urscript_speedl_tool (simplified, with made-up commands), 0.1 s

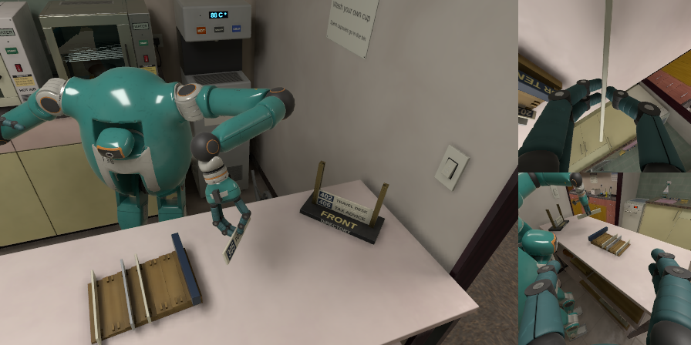R -734 520 808, 85 31 -44, -45 -3 -89, 126, tips 0 -75 146, 12 74 147, -12 74 147. L -34 648 600, 34 89 -31, 91 -39 -14, 1, tips 0 8 144, 12 -10 146, -12 -10 146. Base. Camera 842, 2 61 79, 100 -4 0

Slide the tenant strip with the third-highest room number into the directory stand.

right: speedl(in_tool([0.000, 0.000, 0.000, 0.00, 0.00, 0.00]), a=5)
right: rq_move(0)
right: set_thumb([0.000, 0.000, 0.000])
right: set_index([0.000, 0.000, 0.000])
right: set_middle([0.000, 0.000, 0.000])
left: speedl(in_tool([0.141, 0.181, 0.008, -0.05, -0.01, 1.22]), a=5)
left: rq_move(255)
left: set_thumb([0.000, 0.000, 0.000])
left: set_index([0.000, 0.000, 0.000])
left: set_middle([0.000, 0.000, 0.000])
set_base([0.000, 0.000, 0.00])
